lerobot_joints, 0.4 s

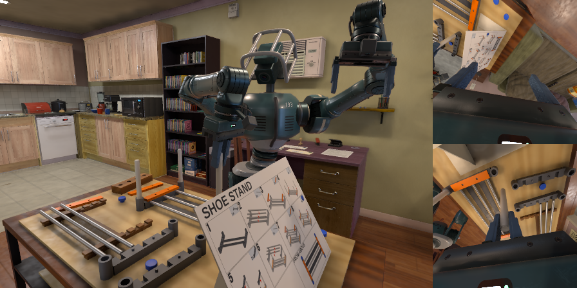R joints 113 24 -114 53 -70 104 -22, 569 -262 261, -15 -15 -98, 72 -70 0, 17. L joints 117 19 -77 61 -81 102 -154, 557 99 445, 29 -18 -94, 35 93 -7, 110. Torso joints 385. Base. Camera 1189 -288 436, -98 3 -20, 3 100 0
{"right_j1.pos": 113.0, "right_j2.pos": 24.1, "right_j3.pos": -113.8, "right_j4.pos": 52.8, "right_j5.pos": -69.5, "right_j6.pos": 103.6, "right_j7.pos": -21.7, "right_grip.pos": 15, "left_j1.pos": 117.5, "left_j2.pos": 19.4, "left_j3.pos": -77.1, "left_j4.pos": 60.7, "left_j5.pos": -81.4, "left_j6.pos": 101.9, "left_j7.pos": -153.8, "left_grip.pos": 100, "t1.pos": 384.8, "forward.pos": 0.0, "left.pos": 0.0, "turn_left.pos": 0.0}

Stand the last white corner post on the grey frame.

{"right_j1.pos": 113.1, "right_j2.pos": 24.4, "right_j3.pos": -113.7, "right_j4.pos": 53.2, "right_j5.pos": -69.6, "right_j6.pos": 103.2, "right_j7.pos": -21.5, "right_grip.pos": 0, "left_j1.pos": 117.5, "left_j2.pos": 19.3, "left_j3.pos": -77.1, "left_j4.pos": 60.5, "left_j5.pos": -81.4, "left_j6.pos": 101.9, "left_j7.pos": -153.9, "left_grip.pos": 100, "t1.pos": 384.8, "forward.pos": -4.9, "left.pos": -13.1, "turn_left.pos": 5.4}
